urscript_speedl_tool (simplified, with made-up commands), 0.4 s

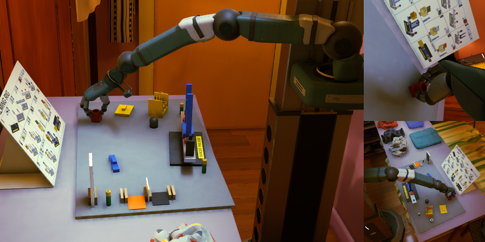R -273 836 1656, -5 95 30, -99 0 -17, 23, tips 15 29 124, 24 67 126, 6 66 125. Base. Camera 885, 2 46 89, 100 -4 0

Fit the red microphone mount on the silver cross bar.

speedl(in_tool([-0.012, 0.000, -0.039, 0.00, 0.00, 0.00]), a=5)
rq_move(236)
set_thumb([0.000, 0.000, 0.000])
set_index([0.000, 0.000, 0.000])
set_middle([0.000, 0.000, 0.000])
set_base([0.000, 0.000, 0.000])
